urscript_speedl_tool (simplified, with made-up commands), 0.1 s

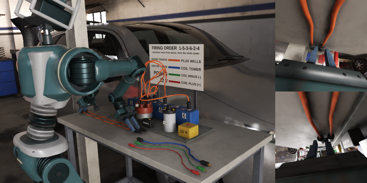R -37 487 1320, 50 70 -52, 72 0 69, 24. L -394 488 1715, -48 69 53, -75 -1 -66, 24. Base. Camera 1330, -1 22 98, 100 5 0

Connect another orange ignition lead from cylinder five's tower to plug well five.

right: speedl(in_tool([0.019, 0.002, 0.019, 0.00, 0.00, 0.00]), a=5)
right: rq_move(198)
left: speedl(in_tool([0.017, -0.001, 0.019, 0.00, 0.00, 0.00]), a=5)
left: rq_move(199)
set_base([0.000, 0.000, 0.00])
